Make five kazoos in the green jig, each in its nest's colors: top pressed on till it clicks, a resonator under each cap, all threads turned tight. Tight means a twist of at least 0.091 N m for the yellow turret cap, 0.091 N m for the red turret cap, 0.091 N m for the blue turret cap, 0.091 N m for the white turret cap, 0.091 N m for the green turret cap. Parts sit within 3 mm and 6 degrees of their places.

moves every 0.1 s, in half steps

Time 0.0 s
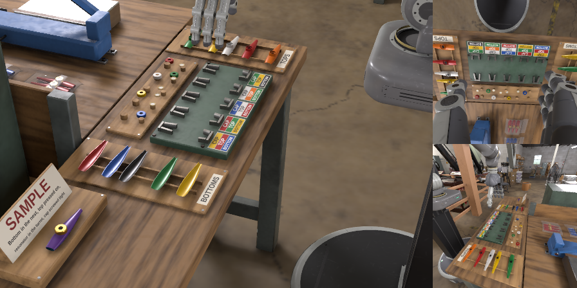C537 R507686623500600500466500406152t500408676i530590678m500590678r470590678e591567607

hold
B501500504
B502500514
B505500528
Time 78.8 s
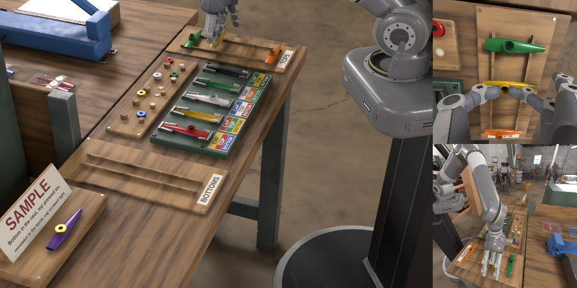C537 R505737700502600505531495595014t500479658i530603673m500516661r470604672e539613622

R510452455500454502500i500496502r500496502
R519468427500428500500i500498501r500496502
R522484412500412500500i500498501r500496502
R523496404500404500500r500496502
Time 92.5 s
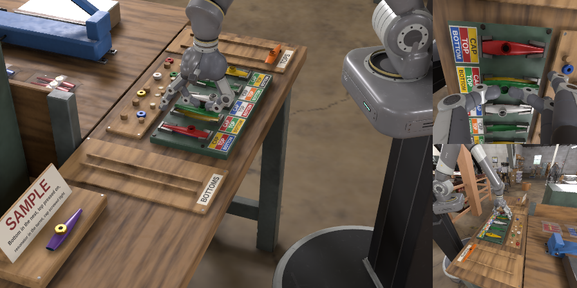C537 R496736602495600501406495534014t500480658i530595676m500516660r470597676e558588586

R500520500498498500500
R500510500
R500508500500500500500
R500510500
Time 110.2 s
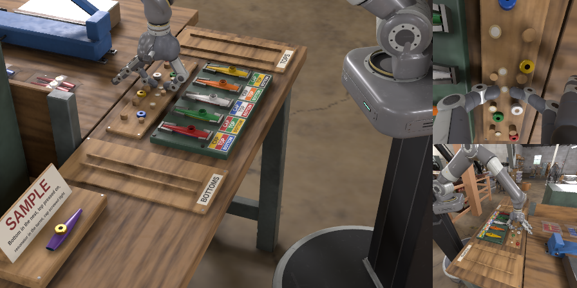C537 R466745641498600500405498532016t500479658i530623658m500519660r470623658e533612606

Rt500505500m500495500
Rt500504500m500495500
Rt500499499i500500499m500499499r500501499
Rt500499499r500499500
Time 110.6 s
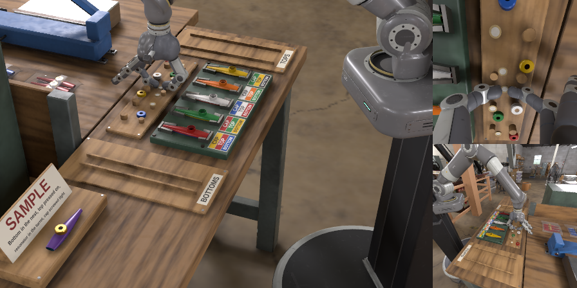C537 R466745641498600500405498532009t500482659i530623659m500515661r470623658e534612605

Ri500499500
Ri500502498
Rm500499500r500503497
hold
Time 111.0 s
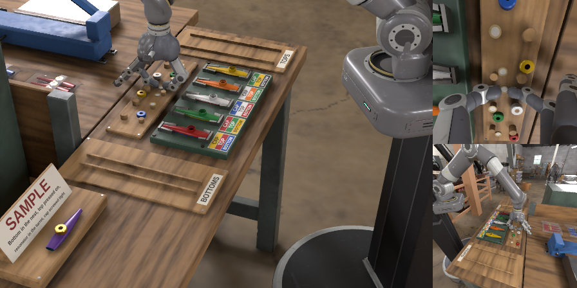C537 R466745641498600500405498532010t500481658i530618663m500515660r470617663e533612606

Rt500501500r500505496
R500496500
R500490500
R502472496500498500500
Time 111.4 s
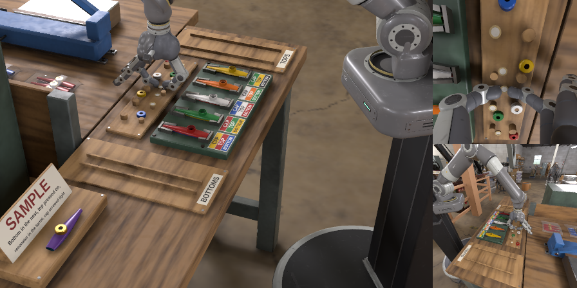C537 R466744641498600500405498532010t500482658i530618663m500515660r470621660e534612605

R509448491
R521436472500496500500
R541440446500492500500m500498499
R555458427500490500500
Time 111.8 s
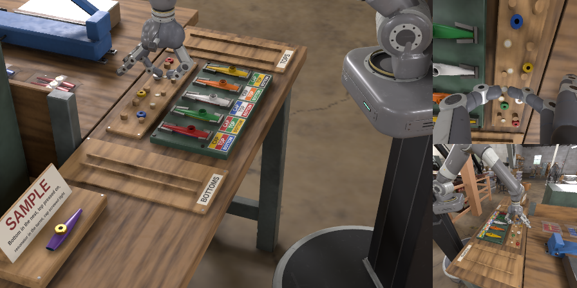C537 R471732635498600500404498528010t500482658i530618663m500515660r470622659e542601601

R562478415500490498500
R565496412500488498500
R567504412500488498500
R564504416500490498500m500499499
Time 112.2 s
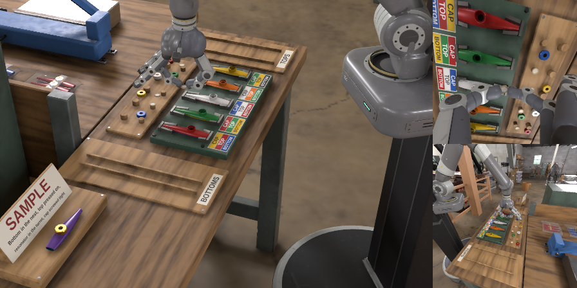C537 R485730616497600501402497519010t500482658i530618663m500515660r470622659e553591592

R559504423500490498500
R546504440498492498500
R525502464498496498500
R511502485
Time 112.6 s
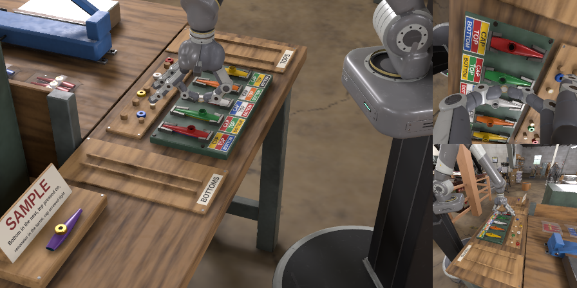C537 R495730602498600501401498514010t500482658i530618663m500515660r470622659e559587587

hold
hold
hold
hold
hold
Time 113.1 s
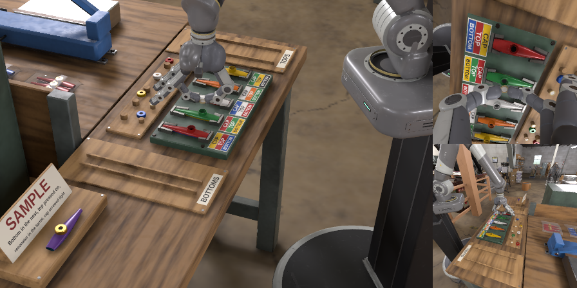C537 R496731602498600500401498514010t500482658i530618663m500515660r470622659e560587587

R500510498
R500522498
R498528500
R498526500
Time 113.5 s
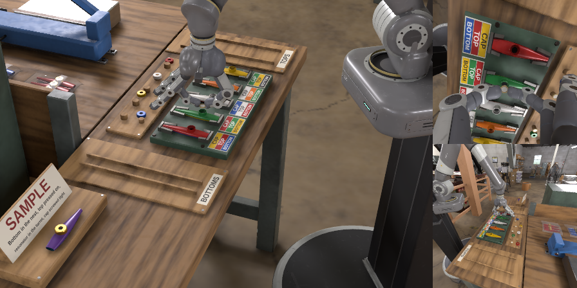C537 R495735602499600500401499514010t500482658i530618663m500515660r470622659e557588587

R500518500
R502510500i500503497m500499500
Ri500501499
R500500500t500499500i500501500m500501500
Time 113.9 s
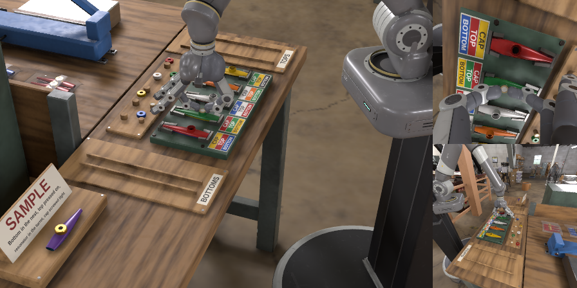C537 R496738602499600500401498514010t500482658i530616664m500515660r470622659e555590587

Rt500497500m500502500
Rm500503500
Rt500499500i500504497r500501499
Ri500505496r500502498
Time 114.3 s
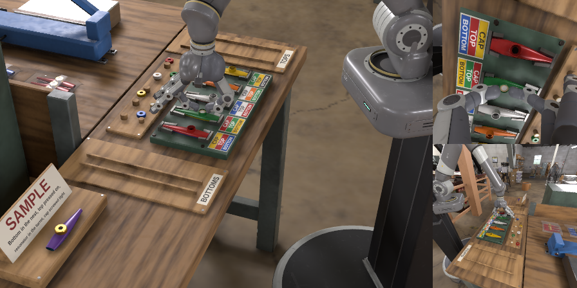C537 R495737602498600500401498514015t500480658i530621660m500518660r470622660e555590587

Ri500505496
Ri500503497r500503497
hold
Ri500502498r500504496
Ri500504496
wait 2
R500494500i500503497r500503497
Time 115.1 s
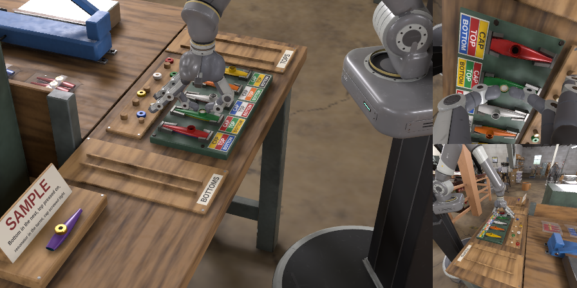C537 R495737602498600500401498514015t500480658i530621660m500518660r470622660e555590587

R500486502500498500500t500496500m500504500
R497472510500496500500t500495500m500506500
R492462521500494502500t500495500i500503497
R483468551500486504500r500503497
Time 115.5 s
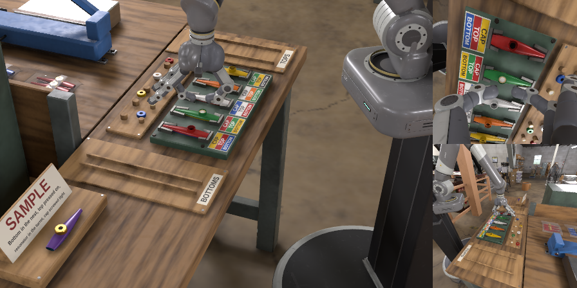C537 R494731605497600500400497509024t500475658i530620661m500523660r470621661e558587588

R472480582502476504500
R466494603500470504500i500503497
R462500611499466506500r500503497
R463500615499466508500i500503497
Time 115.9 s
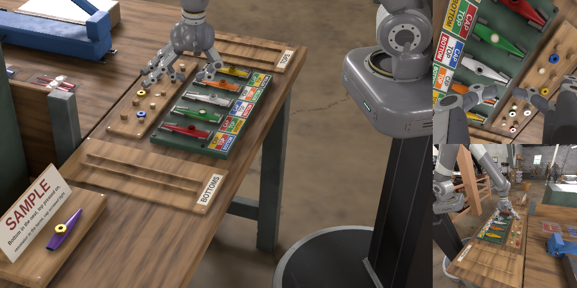C537 R486729628493600499401493485026t500474658i530618663m500524660r470619662e556590600

R463500613499466508500i500503497r500503497
R461500613499466506500i500503497r500503497
R461504615497466506500r500503497
R463508615497466508500i500505496r500503497
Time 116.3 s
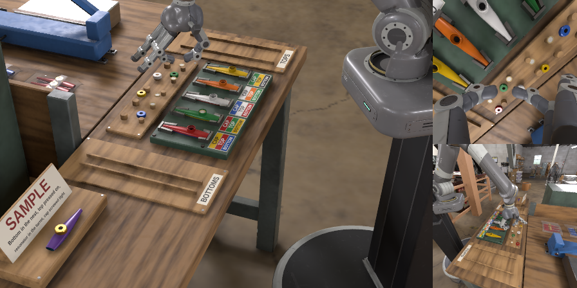C537 R478730654490599495409489460026t500474658i530616665m500524660r470617664e552597618

R463512613497468508500
R466514605497470506500r500505496
R469514592499472506500i500505496
R478510562499482506500i500505496r500506495
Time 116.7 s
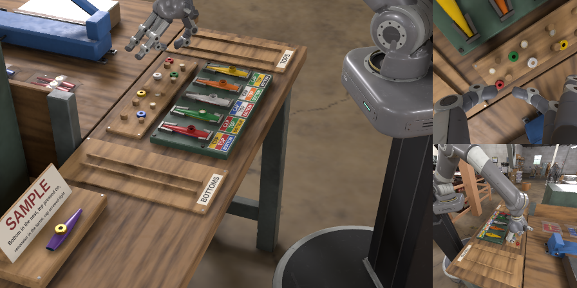C537 R470733676488599490421484441026t500474658i530622660m500524660r470620662e549610635

R489504531500492504500r500505496
Rr500505496
R500500500
R500500500i500502498
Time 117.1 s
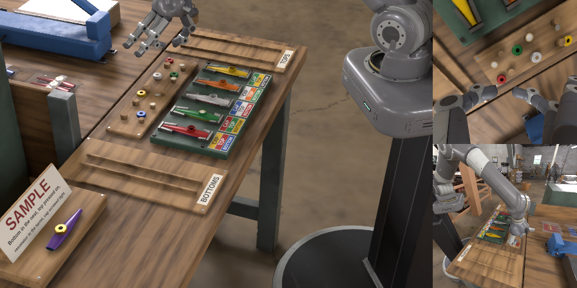C537 R470733678487599490422483440026t500474658i530623659m500524660r470623658e548613638

hold
Rr500502498
hold
Ri500503497
hold
R500502500r500503497
R500510498
R500522498
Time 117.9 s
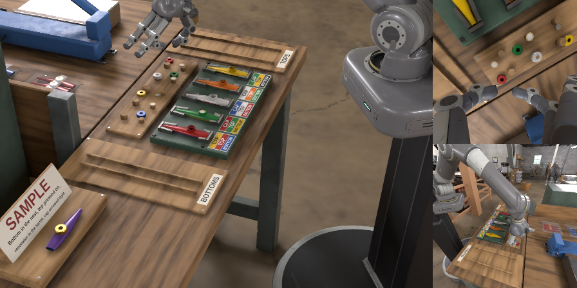C537 R470734678487599490422483440026t500474658i530622659m500524660r470623659e548613638

R500534498
R500540498
R500536500
R500526500
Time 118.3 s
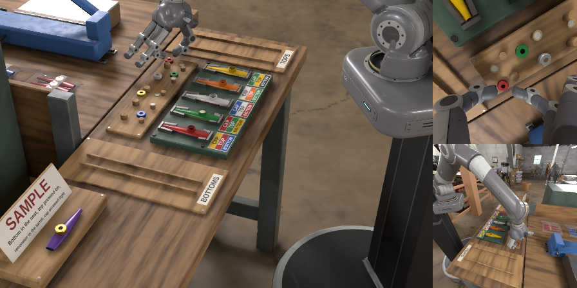C537 R469742677487599490422483440026t500474658i530622659m500524660r470622659e546617639

R502516500
R500508500
hold
hold
Rt500504500i500502498m500495500r500502498
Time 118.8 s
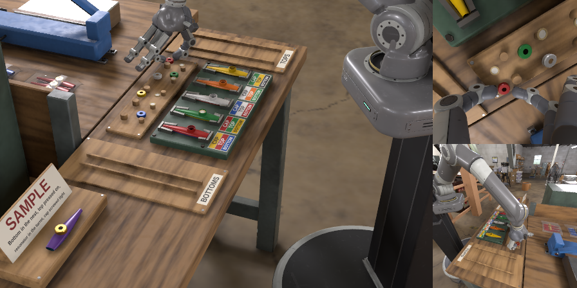C537 R469744677487599490422483440026t500474658i530622659m500524660r470622659e546619640

Rt500505500
Rm500495500
Rt500504500i500503497m500495500
Rt500499500m500499499
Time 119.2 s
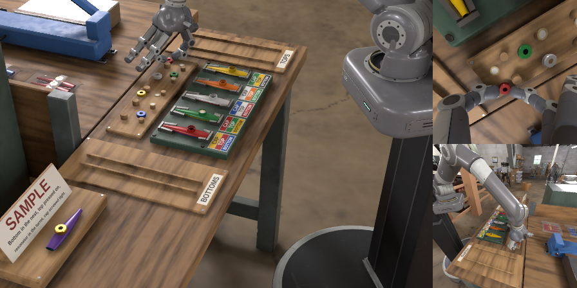C537 R469744677487599490422483440018t500478658i530621660m500519661r470621660e546619640

Rt500500499i500502498m500496497r500502498
Rt500502498i500497502m500494496r500497502
Ri500494505r500493505
Ri500493505m500494498r500492506
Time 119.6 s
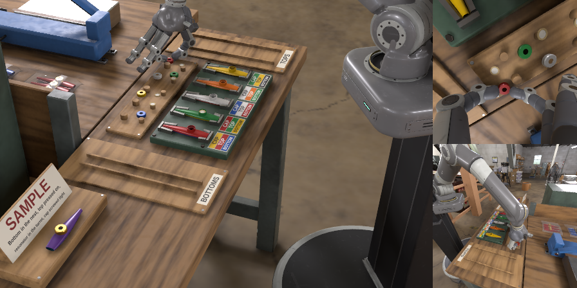C537 R469744677487599490422483440018t500477658i530615665m500518660r470615665e546619640

Ri500495504r500496503
Ri500496503r500499501
R500498500t500503498i500494504
R500492500i500497502r500500499
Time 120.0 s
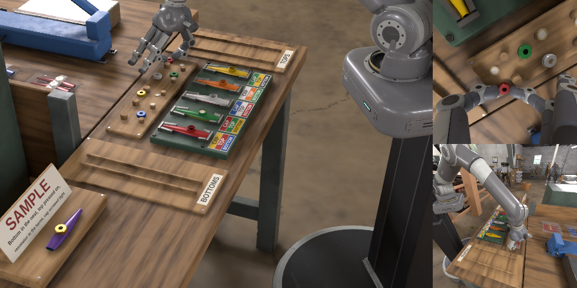C537 R469744677487599490422483440018t500477658i530609669m500518660r470609670e546618640

R502482498500498500500
R503460492500494500500i500499501r500499500
R506440482500488500500i500498501r500493504
R516438453500470500500
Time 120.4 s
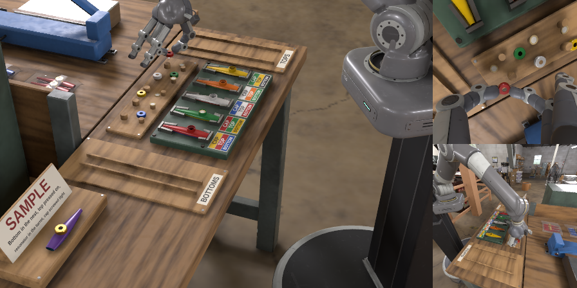C537 R470736676487599489425483436018t500477658i530607671m500518660r470606671e548613638

R527448424500450500500m500494497r500493504
R533470401500436498500i500498501r500496502
R536490389500428498500
R539500383498424498500i500497502r500497501
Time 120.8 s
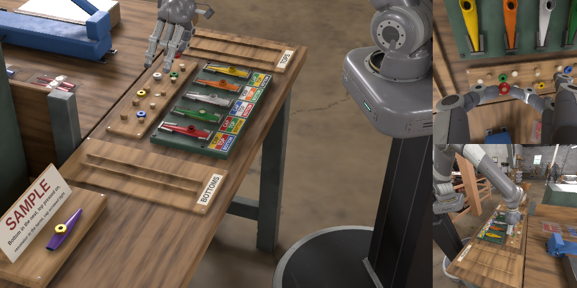C537 R477729655493599486462484409018t500477658i530604672m500518660r470599675e555602632

R539500385498424498500
R539500383500424498500
R539500383500424498500i500500499r500498501
R539500383498424498500
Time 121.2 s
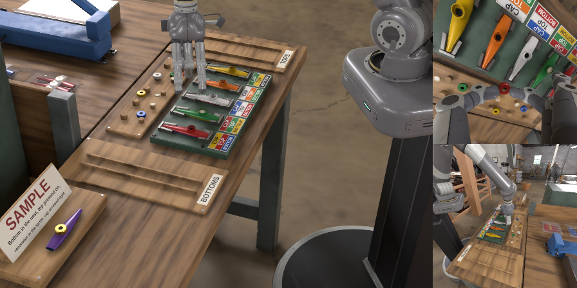C537 R486729629503599485519485403018t500477657i530602674m500518660r470596676e558596625

R539500385498424498500i500499500
R536500393498430498500i500495502r500499500
R531500404498440500500
R520500436498460500500i500495502
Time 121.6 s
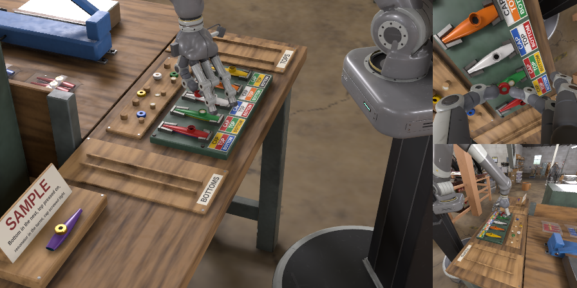C537 R494729608510599488562484423018t500477657i530599674m500518660r470595676e559593619

R509500467500480500500i500496502
R503500488500492498500
hold
R500500500498502500500
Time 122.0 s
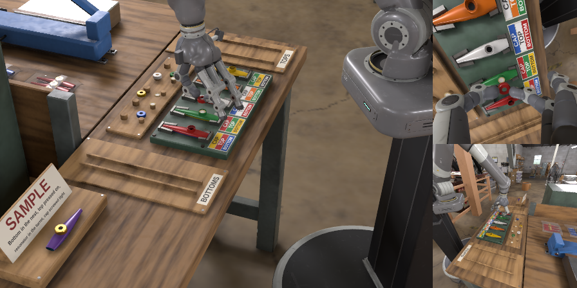C537 R496729601512599490573484434018t500477657i530595676m500518660r470594676e559592617

hold
hold
hold
R500510502t500505498i500501500m500492496
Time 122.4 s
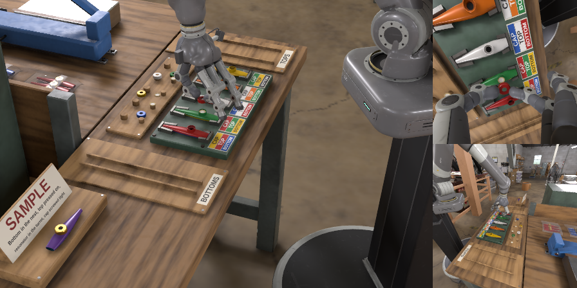C537 R496729601512599489572483433018t500477657i530594677m500518660r470594676e559592617

R500520502m500491495
R500528500t500506498m500490495
R500530500i500499500
R500528500
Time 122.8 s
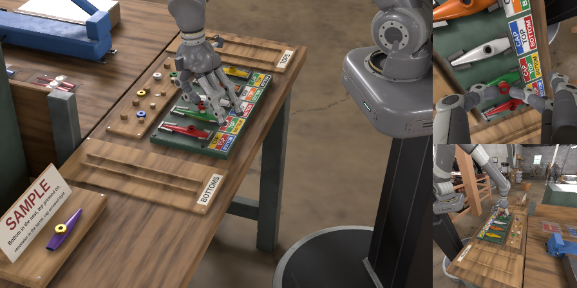C537 R496734602512599489572483433017t500477658i530595677m500518660r470595676e556595619

R500522500
R500514500
R500506500
R500506500
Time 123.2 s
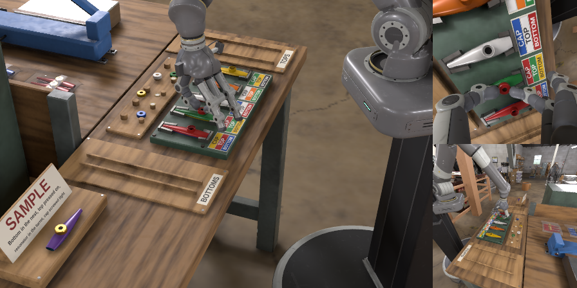C537 R496737602512599489572484433018t500478658i530594677m500519661r470595676e554597619

R500506500500502500500
R500506500500512500500
R500506500500530500500
R500506500500566500500e505490484
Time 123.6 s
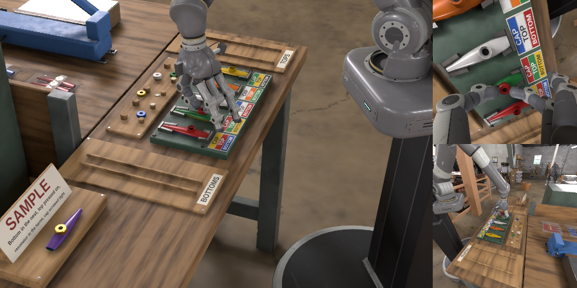C537 R496738602511599488567484428018t500478657i530594676m500519660r470595676e554596619

R502506500500600500500
R502506500500614500500
R502506500498616500500
R502506500498614500500
